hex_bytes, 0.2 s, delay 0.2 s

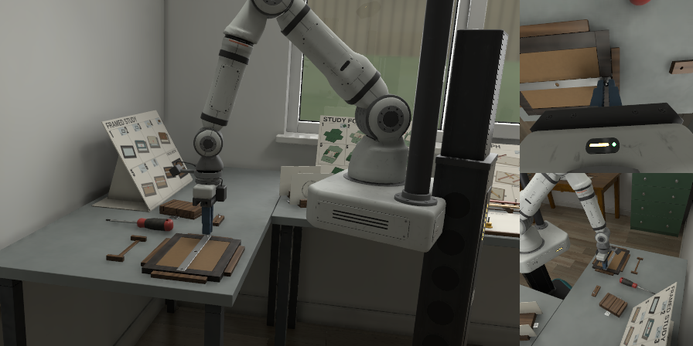R -114 411 1147, 1 100 -1, 15 1 99, 8. Base. Camera 450, 1 22 98, 100 -5 0

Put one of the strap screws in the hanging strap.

802802812800800800FFD800800800
